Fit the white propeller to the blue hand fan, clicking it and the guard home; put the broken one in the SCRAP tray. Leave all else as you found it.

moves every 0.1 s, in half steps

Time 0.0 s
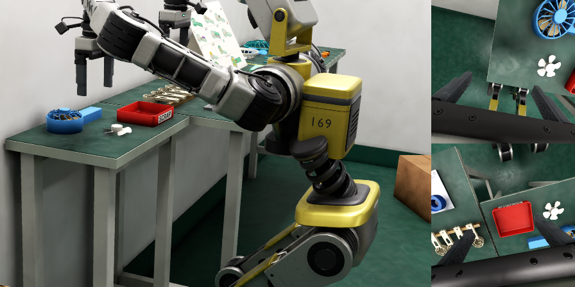C517 R475578722500600500465500406110e540535751 L434589648500600500535500594110e459545581

hold
B505500495
B518500484
B533499472
B541499465
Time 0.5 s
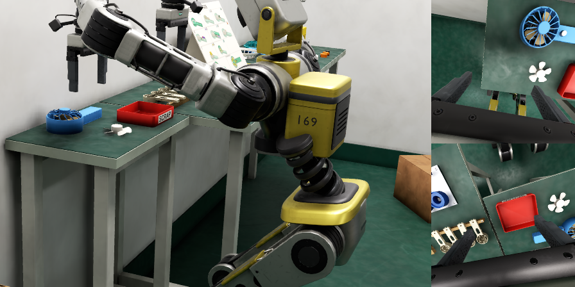C517 R472578730500600500459500409110e539535754 L426589658500600500540500591110e450545588

R500502503 L500502503 B538499468
B524499479
L500498497
R502498496
R500498497
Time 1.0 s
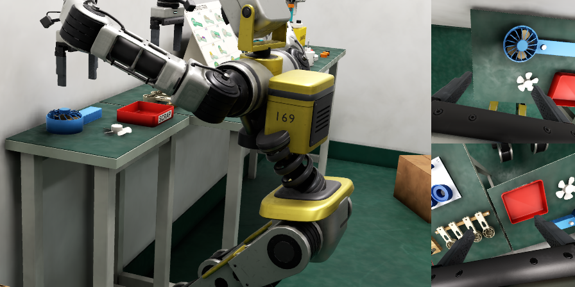C517 R469578737500600500455500411110e536535760 L419589668500600500545500589110e437545599

hold
hold
hold
hold
R495502496497504500460 L493504508500498500460
R490504493496508498460 L486508515500496500460
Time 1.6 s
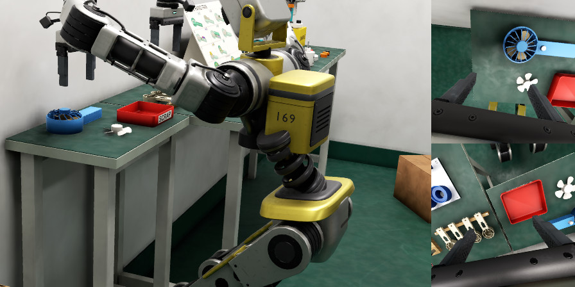C517 R468578737500600499453499412089e536535759 L418589669500600500544500590080e437546600

R480506487489514496460 L473516527500490500460
R471510481485520494460 L463522540500486500476
R465512479482526493460 L458530544500486500500
R462512476482528493488 L463536540500488500500
R463512473482528493500 L473530527500492500500
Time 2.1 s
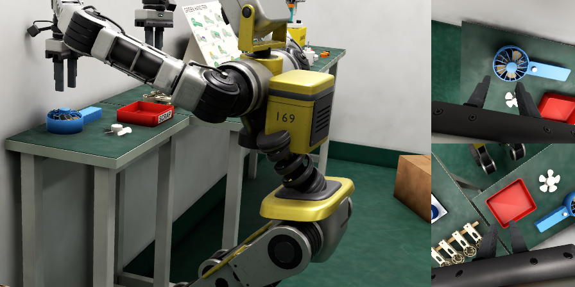C517 R461580732505599486437492423023e528536757 L409596678500600500535500594046e436550612

R461512474481530494500 L485520516501496502500
R462510476480530493500 L493508508501498502500
R462510476480528493500e469510488
R459512475481528494500 L500500500
R459512475482530493500
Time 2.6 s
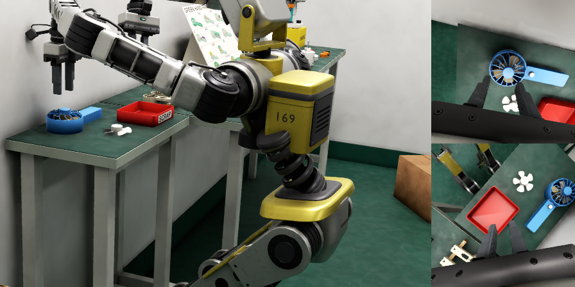C517 R449584725504594465416485448023e519540754 L407598680500600500533500594046e435551614

R459512475481530491500
R459512475480528493500
R462514476481528494500
R462516479481530494500
R462518479482530493500
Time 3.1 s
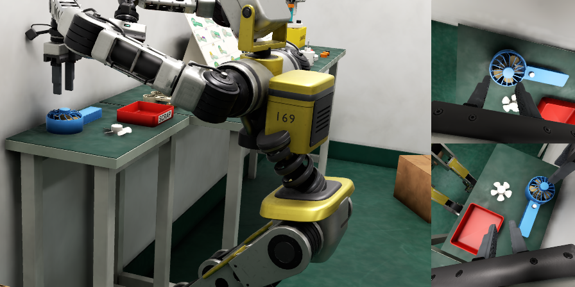C517 R438588718499586448404484476023e511545753 L407598680500600500533500594046e435551614

R463518477481528491500
R463520477480528493500
R462524479481530494500
R459528478481530494500e486520498
R456532478481528494500
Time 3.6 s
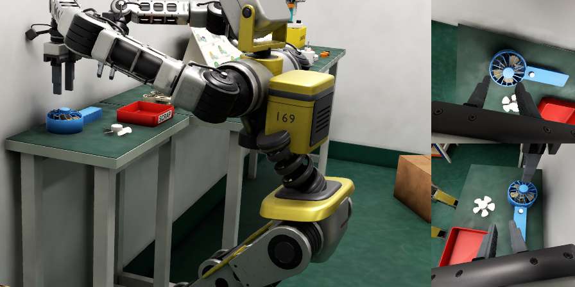C517 R428594712489575435401489505023e507551752 L407598680500600500533500594046e435551614

R457538479481528491500
R459540478481530491500
R461538481482528493500
R466536485485524496500
R477528489489518498500
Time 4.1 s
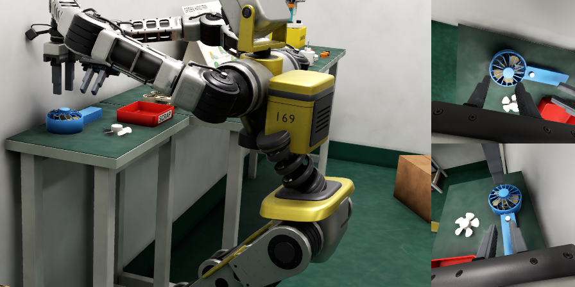C517 R418604707477566428405498530023e502560751 L407598680500600500533500594046e435551614

R488516494493510498500
R493506498496504498500
hold
hold
hold
hold
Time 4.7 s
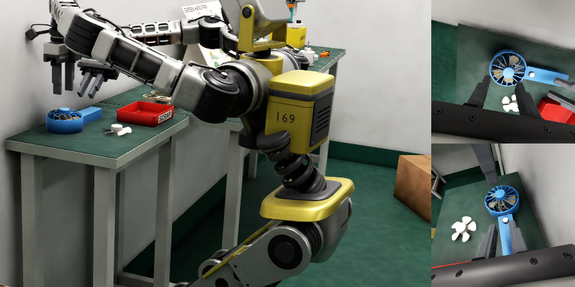C517 R416606706475564427405500533023e502562751 L407598680500600500533500594046e435551614

R497506490
R492514479 L500502500
R487526465 L498510504
R481534461501500502500 L499522508
R487542472 L500534513
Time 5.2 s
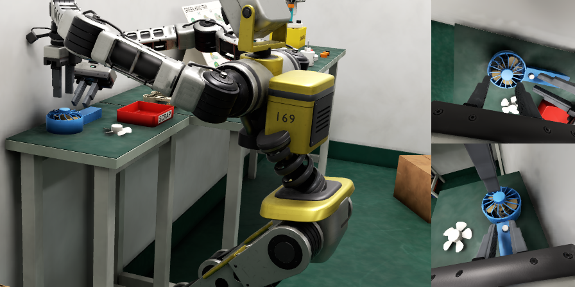C517 R413612699475564428405500532023e498565748 L407601682500600500533500594046e435552615

R494542489 L498542514
R499540498 L498542511
R499536498e496516498 L499536506
R503544500e495512496 L498528501
R504554502 L498526501
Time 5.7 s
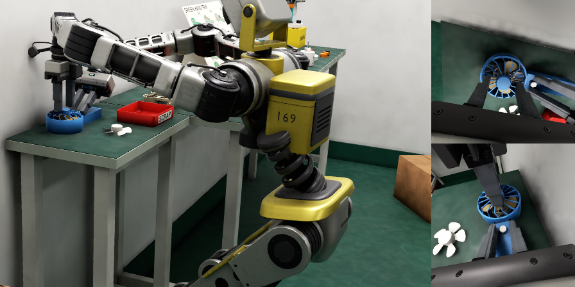C517 R413616698473562426406498533023e497568748 L407611683500600500533500594046e434557616

L498516501
R507556502
hold
R506556501
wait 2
L494504502
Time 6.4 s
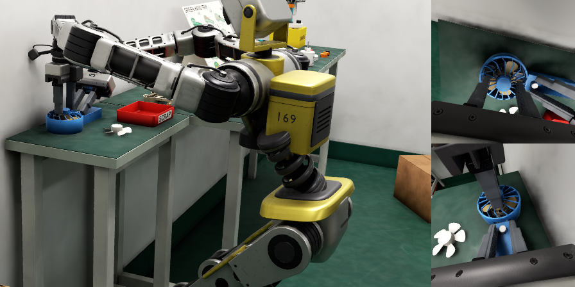C517 R412616698473560425406499533023e497569748 L408612683500600500533500594046e434558616

L492506503
hold
hold
hold
L497504502499500498460
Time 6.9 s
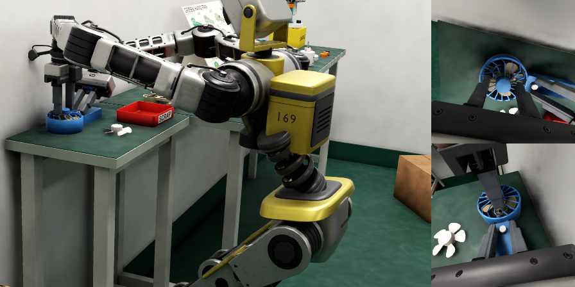C517 R412616698473560425406499533023e497569748 L407612683500600500533500594043e434558616

L497504502499500498460
L496504501500500500472
hold
L496502501
L496496501
L496488501
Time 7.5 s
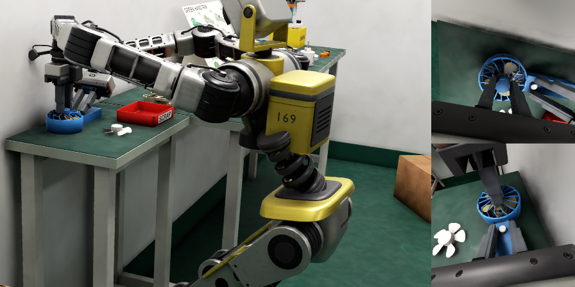C517 R412616698473560425406499533023e497569748 L407612684500600500533500594026e434558617

L496480501
L496472501
L496462501
L497466500
L494484502
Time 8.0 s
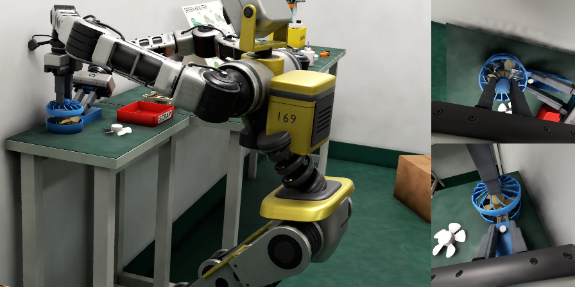C517 R412616698473560425406499533023e497569748 L407605683499600500533500594026e434555617

L496488501
L497494502
Le502492503
hold
hold
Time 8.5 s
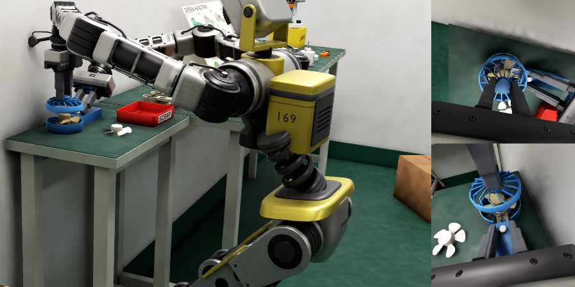C517 R413616698473560425406499533023e497569748 L407603683499600500533500594026e435553617

L504506492
L515504479
L530502460
L544502442
L556504428
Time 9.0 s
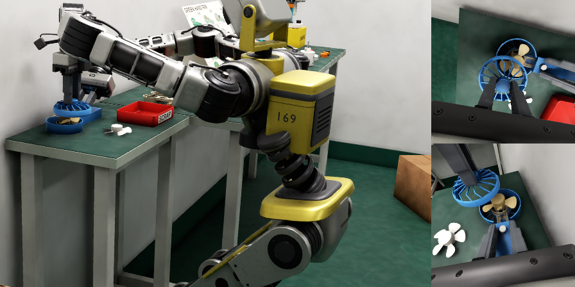C517 R412616698473560425406499533023e497569748 L414603675499600501533500594026e434552606

L560508426
L547526443e505500436
L528548464
L511558484
L502556496
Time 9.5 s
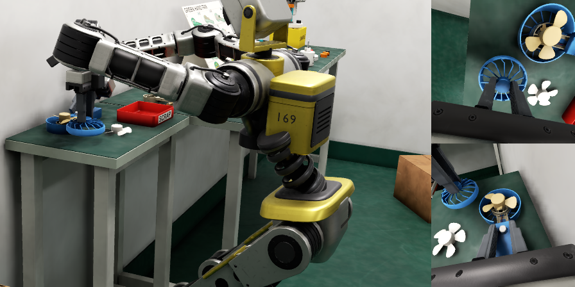C517 R412616698473560425406499533023e497569748 L425613662499600500533500595026e434554591

L498542501499500498500
L496528501
L496516501
hold
hold
L497504502500500500520
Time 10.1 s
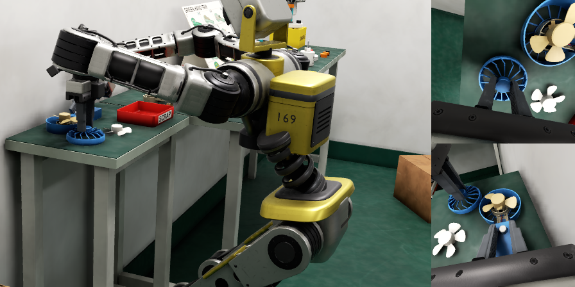C517 R413616698473560425406499533023e497569748 L425617662500600500533500595026e433556591

hold
hold
hold
L496498501
L496486501
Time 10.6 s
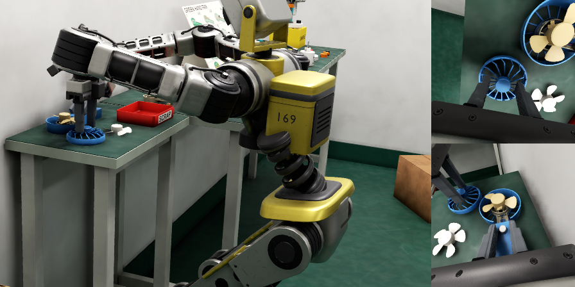C517 R412616698473560425406499533023e497569748 L425617662499600500533500595046e434556591

L490472510
L478464524
L461468544499500498500
L443486564e498494574
L436502575e499502586
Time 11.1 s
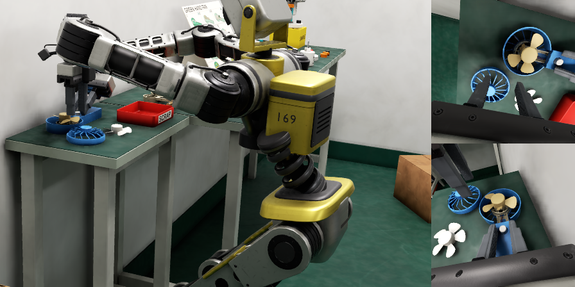C517 R412616698473561425406499533023e497569748 L416609673500600500533500595046e433554600

L438506571
L450506557
L464506539
L477504522
hold
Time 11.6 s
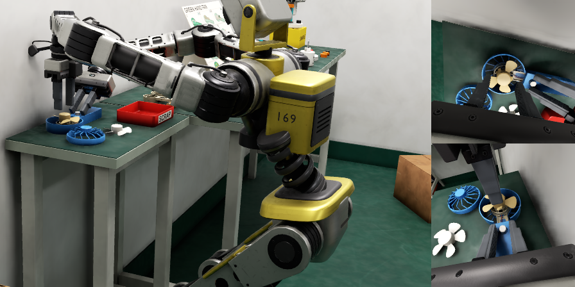C517 R412616698473560425406499533023e497569748 L407609683500600500533500595046e434556617

L495506504
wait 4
L496506501
hold
hold
hold
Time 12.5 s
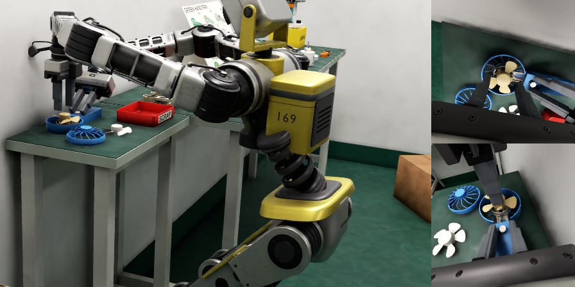C517 R412616698473560425406499533023e497569748 L407609683500600500533500595046e434556617

L497516502
L498526501
L497532500
L497530502500500497500
L497520502
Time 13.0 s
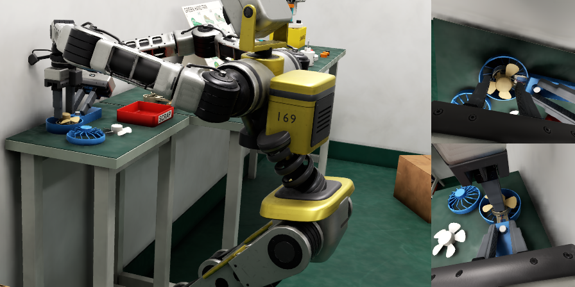C517 R412616698473560425406499533023e497569748 L407615683501600500532500595046e433559616

hold
hold
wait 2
L496504501500500500460
L496506501500500500460
L497506502500500500460
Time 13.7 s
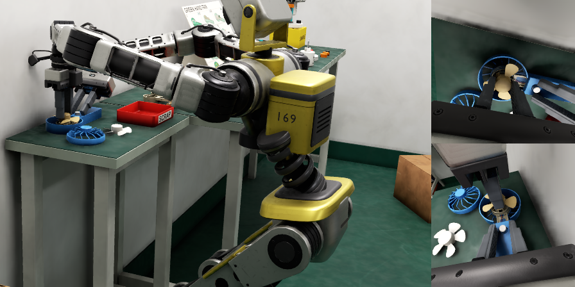C517 R413616698473560425406499533023e497569748 L407615683500600500533500595028e433559616

hold
L496500501
L496494501
L496484501
L496474501
L496464501
L498478501
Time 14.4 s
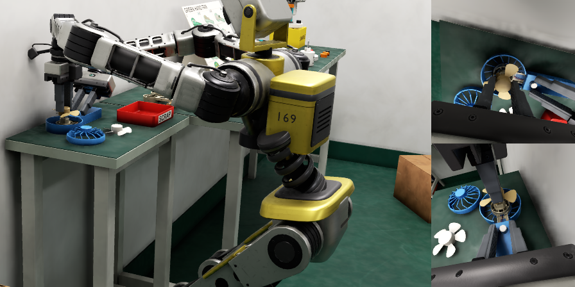C517 R413616698473561425406499533023e497569748 L407610683500600501532500595028e434557616

L497488502499500498500
hold
hold
hold
hold
R505544504
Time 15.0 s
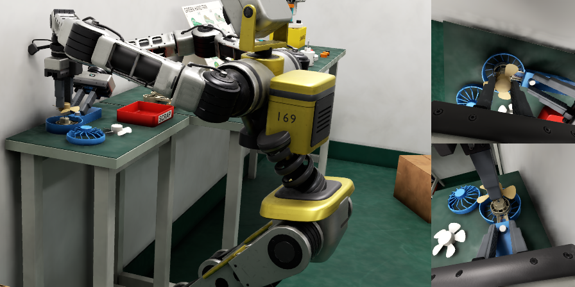C517 R412616698473560425406499533023e497569748 L407608683500600500532500595028e434556617

R506528505
R506498508
R510466513 L500502503
R517438527 L509498508
R532436546 L522498516
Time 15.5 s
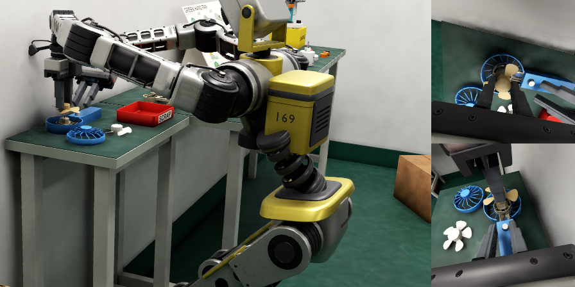C517 R414611700475564427405500532023e500563750 L407609684501600500532500595028e434556617

R546462565 L541502532
R557482577 L559502546
R562490584e562488546 L572502556e515488541
R563490585 L580502560e520486547
R562492584 L582502561
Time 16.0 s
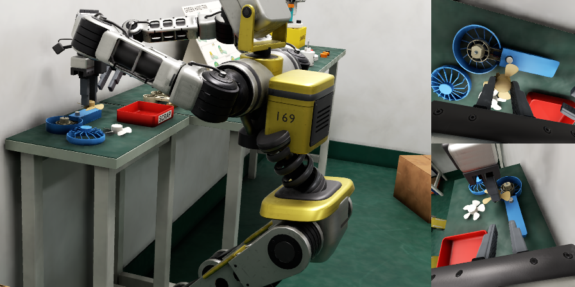C517 R430602722475564428405499533023e515559762 L424609697500600500532500595028e438554626

R562492584 L582500564
R562492584 L582500564
R561490582 L582500564
R557492577e546500518 L581500562
R553494568e535498514 L577504560
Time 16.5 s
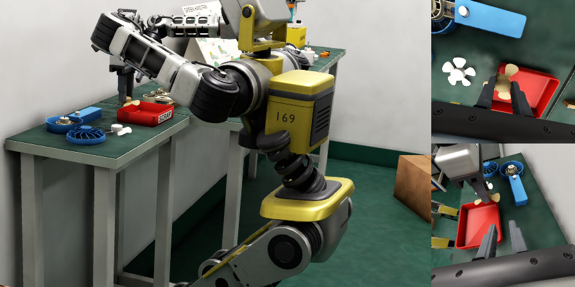C517 R446600744475564428405499533023e531560769 L446608714500600500532500595028e446553642

R539496549 L563520548
R521498529 L545540534
R508500514 L522550516
L506550505
L500538500
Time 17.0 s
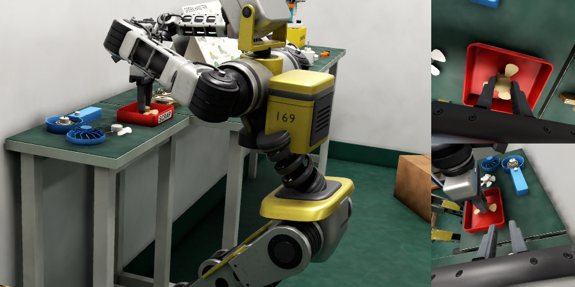C517 R452599752475564428405499532023e535560771 L456618722500600500532500595028e450558650

L500524500
L500512500
hold
hold
hold
R500500500500500500537 L500506500500500500518
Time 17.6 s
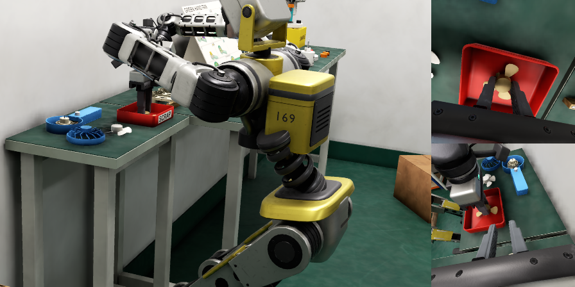C517 R452599752475564428405499532023e534560771 L456620722501600500532500595029e450559650

hold
R500500500
hold
L500498500
L498488501
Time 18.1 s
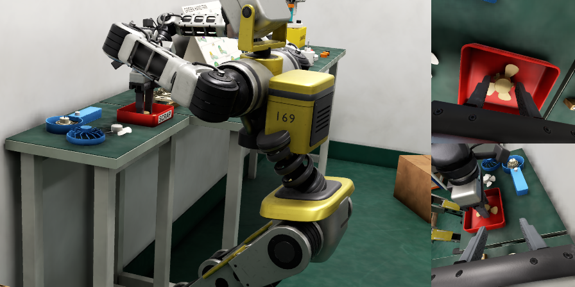C517 R452599752475564428405499532060e535560771 L456621722501600500532500595046e450559650

L498474497
L494460485
L486454468
L475470439
L464490415e455474419
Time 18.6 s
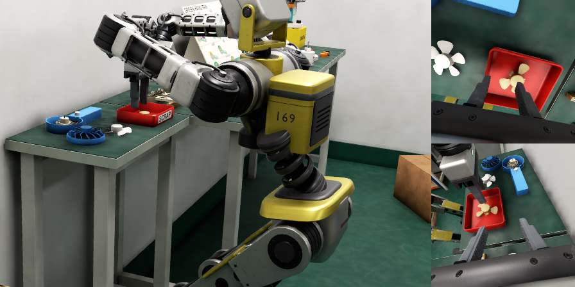C517 R452599752475564428405499532060e535560771 L452612712500600500532500595046e446554643

L459500404
L461502404
L465506412
L467510422
L478510444
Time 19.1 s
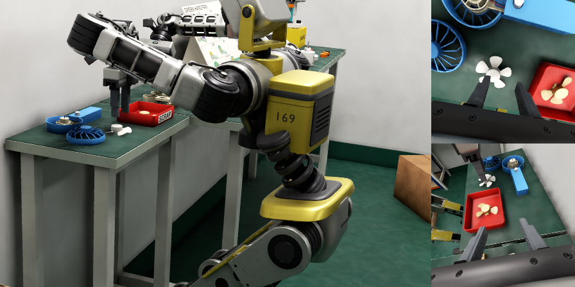C517 R452599752475564428405499532060e535560771 L443614689501600501532499595046e436552618

L487508465
L494504485
L496502495
hold
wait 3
L503498500
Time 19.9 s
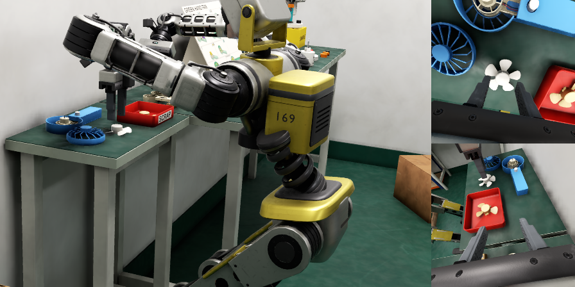C517 R452599752475564428405499532060e535560771 L441614686501600500532500595046e435552614

L504496499
hold
hold
hold
L500508500
L500518500
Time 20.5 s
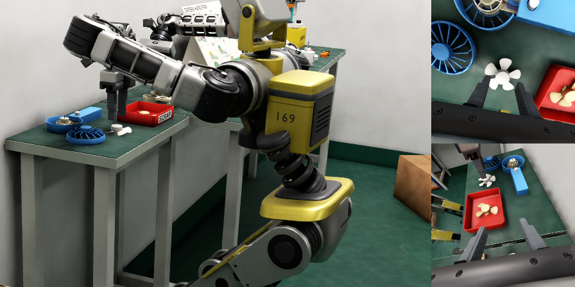C517 R452599752475564428405499532060e535560771 L442615686501600500532500595046e435552614

L499526498
L499528498
L499526498
L500520500e501500504
L500510500e502496503
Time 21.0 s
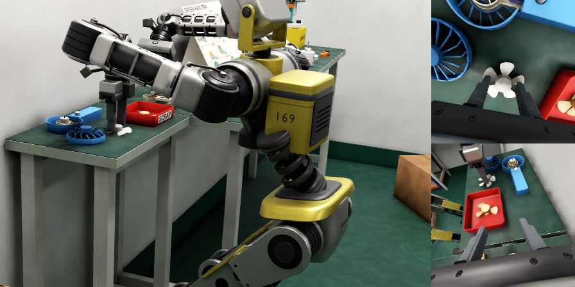C517 R452599752475564428405499532060e535560771 L442621685501600500532500595046e434555614

Le501498502
hold
L500500500
L500502500498500501460
L500502500498500501460
L500500500500500500471
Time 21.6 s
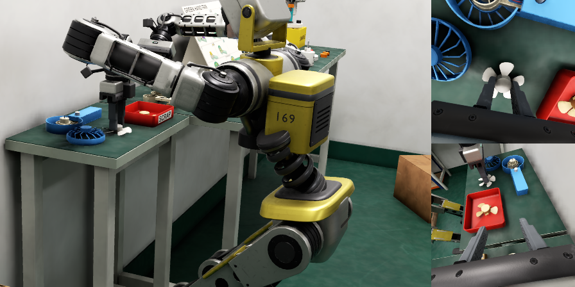C517 R452599752475564428405499532060e535560771 L442621685500600499532501595028e434554615

hold
L500498500
L500488500
L500474500
L496452501
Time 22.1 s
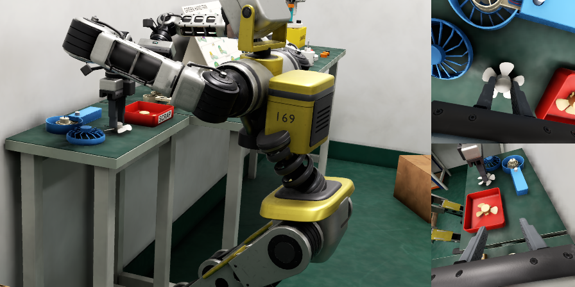C517 R452599752475564428405499532060e535560771 L442619685500600500532500595028e435553614

L487440500
L456452498
L423476497
L405492496
L401500494
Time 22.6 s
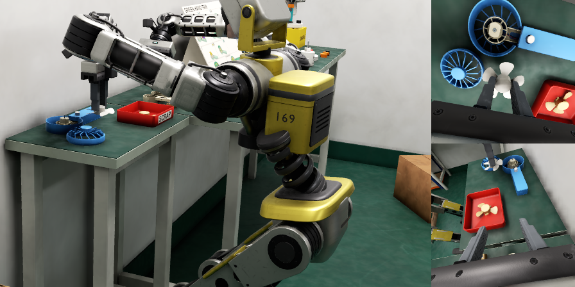C517 R452599752475564428405499532060e535560771 L427609685501600500532500595028e435552613

L404502494
L415502496
L439502498
L463502497
L483500500
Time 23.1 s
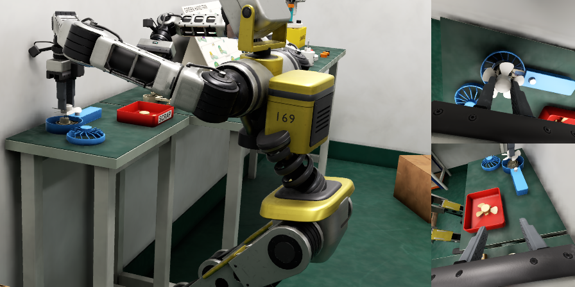C517 R452599752475564428405499532060e535560771 L408609683501600500532500595028e434556616

L496500501
hold
hold
L500508500
L500516500
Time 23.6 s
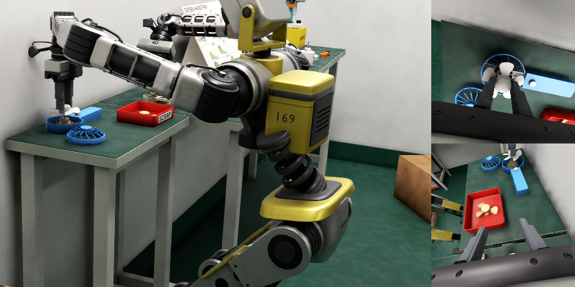C517 R452599752475564428405499532060e535560771 L407610683500600500532500595028e434557617

L500520500e499502498
L500518500
L500516500
L500516500
L500510500
